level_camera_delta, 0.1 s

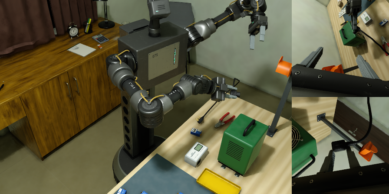R 430 860 1100, 90 39 19, 10 -61 79, 32. L 541 664 1247, -13 61 -78, -9 78 62, 92. Base. Camera 1187, 0 63 78, 100 0 0

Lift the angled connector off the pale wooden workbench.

R499440496501498501468 L500500500 B500500500
